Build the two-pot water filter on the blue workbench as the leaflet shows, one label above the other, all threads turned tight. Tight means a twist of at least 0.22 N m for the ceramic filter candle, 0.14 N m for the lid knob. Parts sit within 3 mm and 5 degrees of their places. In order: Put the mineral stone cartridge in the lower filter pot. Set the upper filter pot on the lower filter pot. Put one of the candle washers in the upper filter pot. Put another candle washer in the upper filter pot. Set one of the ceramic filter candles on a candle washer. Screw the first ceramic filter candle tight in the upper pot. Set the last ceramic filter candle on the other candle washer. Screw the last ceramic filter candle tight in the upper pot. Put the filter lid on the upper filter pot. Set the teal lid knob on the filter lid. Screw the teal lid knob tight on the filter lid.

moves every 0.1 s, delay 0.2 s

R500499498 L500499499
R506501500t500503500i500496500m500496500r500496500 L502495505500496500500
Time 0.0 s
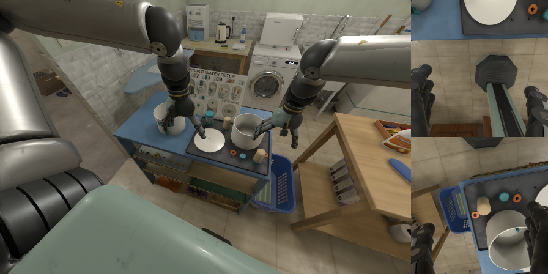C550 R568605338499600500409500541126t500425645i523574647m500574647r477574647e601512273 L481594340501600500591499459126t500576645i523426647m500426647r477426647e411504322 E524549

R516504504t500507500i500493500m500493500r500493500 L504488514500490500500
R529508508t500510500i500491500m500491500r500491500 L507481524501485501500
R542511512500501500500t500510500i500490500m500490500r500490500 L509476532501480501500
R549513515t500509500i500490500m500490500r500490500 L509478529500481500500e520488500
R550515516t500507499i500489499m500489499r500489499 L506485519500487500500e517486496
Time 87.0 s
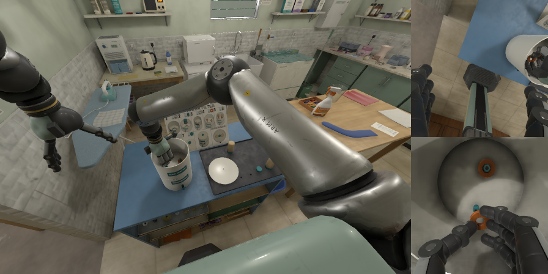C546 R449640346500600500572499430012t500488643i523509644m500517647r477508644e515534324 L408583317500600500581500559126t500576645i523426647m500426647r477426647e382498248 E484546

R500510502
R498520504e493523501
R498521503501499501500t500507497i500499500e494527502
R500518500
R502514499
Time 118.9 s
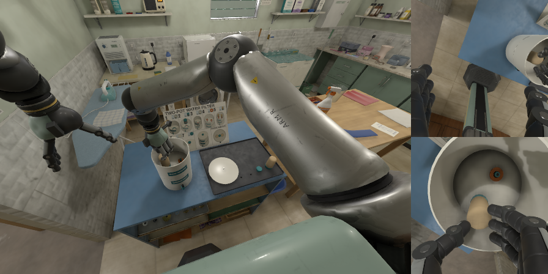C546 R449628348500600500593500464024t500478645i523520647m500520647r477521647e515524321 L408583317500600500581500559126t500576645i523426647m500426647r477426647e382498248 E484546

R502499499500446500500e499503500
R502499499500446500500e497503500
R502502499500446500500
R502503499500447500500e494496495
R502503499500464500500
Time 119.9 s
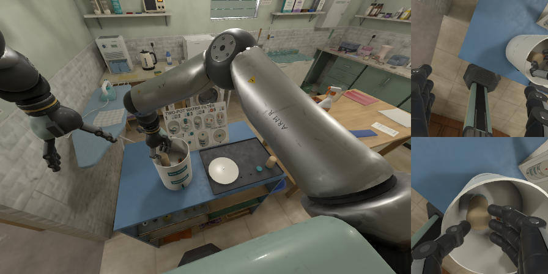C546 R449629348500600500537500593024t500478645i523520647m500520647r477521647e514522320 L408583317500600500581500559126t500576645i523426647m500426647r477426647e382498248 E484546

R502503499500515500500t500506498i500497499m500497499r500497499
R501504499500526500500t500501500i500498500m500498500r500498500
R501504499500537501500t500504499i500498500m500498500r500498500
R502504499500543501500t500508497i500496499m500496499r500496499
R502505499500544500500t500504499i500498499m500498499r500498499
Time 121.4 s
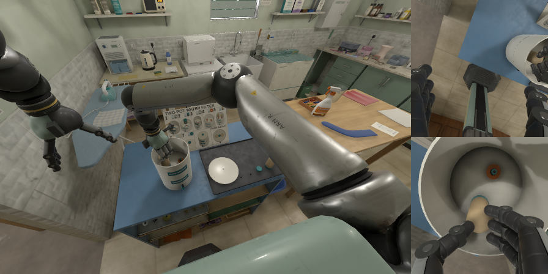C546 R449630348500600500576500436018t500484644i523516645m500519646r477516645e517538327 L408583318500600500581500559126t500576645i523426647m500426647r477426647e382498248 E484546

R502504499500544501500m500498500
R502504499501544501500t500500501
R502504499501544500500t500499500
R502504499500544500500i500501500r500501500
R502504499500545500500t500498500m500499500
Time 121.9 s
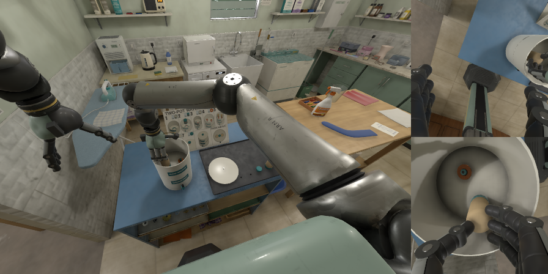C546 R449630348500600500503500400018t500484644i523517646m500519646r477517646e518544328 L408583318500600500581500559126t500576645i523426647m500426647r477426647e382498248 E484546

R502504500500545500500
R502504500501544500500t500501500i500499499m500498500r500500499
R502503500501544500500t500502500r500499499
R502503500500544500500m500497500
R502504500500544500500r500499500
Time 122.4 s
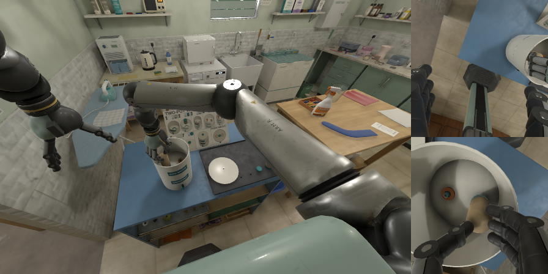C546 R449630348500600500428500431019t500483643i523517646m500519646r477518646e518547329 L408583318500600500581500559126t500576645i523426647m500426647r477426647e382498248 E484546

R502504499501544500500
R502504499501544500500
R502504500500544500500
R503504500500544500500
R503504499501543500500
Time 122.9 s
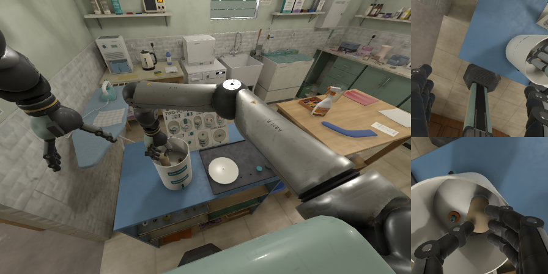C546 R449630348500600500400500507018t500484643i523516645m500520646r477517646e518547329 L408583318500600500581500559126t500576645i523426647m500426647r477426647e382498248 E484546

R503504499501544500500
R502503500500545500500
R502503500500533500500
R503503499500514500500
hold
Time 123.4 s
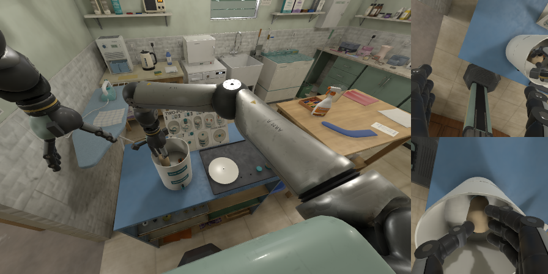C546 R449630348500600500439500579018t500484643i523516645m500520646r477517646e518547328 L408583318500600500581500559126t500576645i523426647m500426647r477426647e382498248 E484546

R503503499500500500500
R502499499
R502496499500500500500r500501500
R502492500t500497501i500502501m500499500r500502501e499487498
R502491499500486500500t500494501i500504501m500502500r500503501e496475495
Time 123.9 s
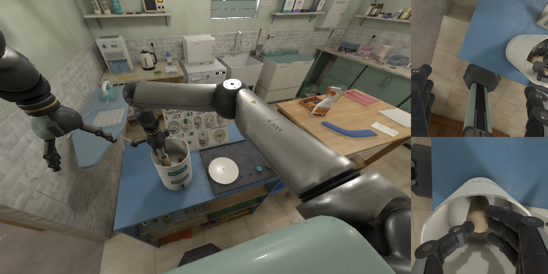C546 R449630348500600500449500586018t500484643i523516645m500520646r477517646e518547328 L408583318500600500581500559126t500576645i523426647m500426647r477426647e382498248 E484546

R502494498500464500500t500494502r500503501e495471493
R502497498500452500500e496476493
R502499499500448500500
R502499500500448500500
R502499500499447500500t500499500
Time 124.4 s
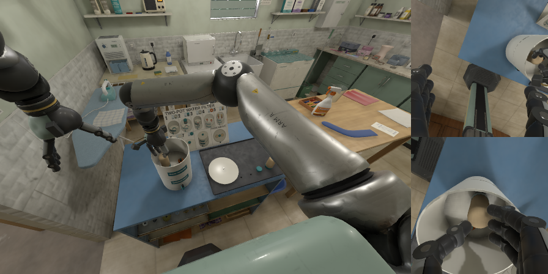C546 R449628348500600500417500556023t500479645i523520646m500520646r477520647e517535326 L408583317500600500581500559126t500576645i523426647m500426647r477426647e382498248 E484546

R502499500499448500500e494487493
R501499499500448500500
R501499498500448500500
R502499499500448500500
R502500499500448500500e495496496
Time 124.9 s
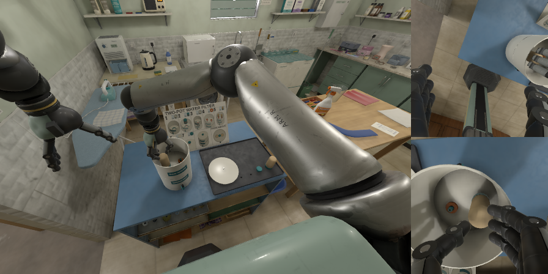C546 R449628348500600500408500460024t500478645i523520646m500520646r477520647e516527323 L408583317500600500581500559126t500576645i523426647m500426647r477426647e382498247 E484546

R502503500500447500500e496502499
R501504500500461500500
R502501499500483500500
R502499498
hold
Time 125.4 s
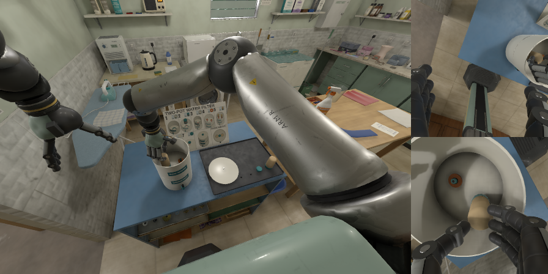C546 R449629348500600500476500403025t500478645i523520646m500520646r477520647e515525321 L408583317500600500581500559126t500576645i523426647m500426647r477426647e382498248 E484546

Rt500501500r500499500
R502501499500505500500
R502503500500513500500t500506498i500498499m500498499r500497499
R501504500500524500500t500502500i500499500m500499500r500498500
R501504499500535500500t500503499
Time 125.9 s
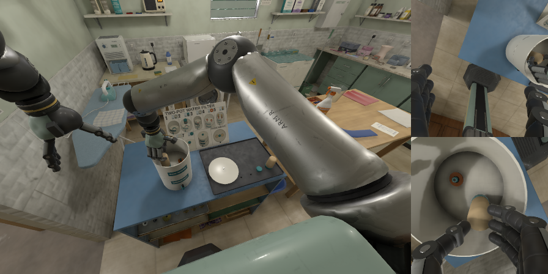C546 R449629348500600500476500403024t500478645i523520646m500520646r477520647e515525322 L408583317500600500581500559126t500576645i523426647m500426647r477426647e382498248 E484546

R502504499501542500500t500504499i500498500m500498500r500498500
R502504499501544500500
R502503499500544500500
R502504500500544500500
R502504499501544500500
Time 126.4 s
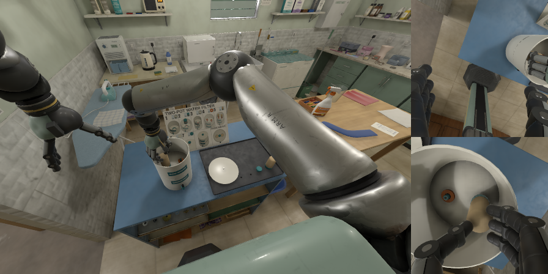C546 R449631348500600500422500437021t500482644i523518646m500520646r477517646e516532325 L408583318500600500581500559126t500576645i523426647m500426647r477426647e382498248 E484546

R502504499501544500500
R502504499500544500500
R502504499500544500500
R502504499500545500500
R502504499500544500500
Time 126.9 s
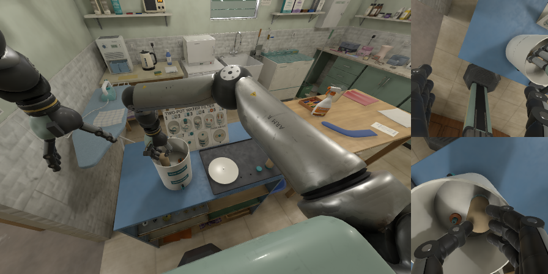C546 R449631348500600500401500515021t500482644i523517646m500520646r477516646e517539327 L408583318500600500581500559126t500576645i523426647m500426647r477426647e382498248 E484546

R502504499501543500500
R502504499501543500500
R502504499500529500500
R502504500500511500500
R502504499500502500500
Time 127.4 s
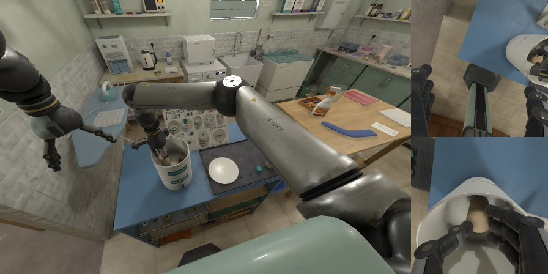C546 R449631348500600500445500583021t500482644i523517646m500521646r477516646e518545329 L408583318500600500581500559126t500576645i523426647m500426647r477426647e382498248 E484546

hold
R501499500500500500500
R502495500t500501500i500501500m500498500r500501500
R502491499500498500500t500499500i500502500m500499500r500502500e499487498
R502492498500481500500t500495501i500503500m500501500r500504500e495472494
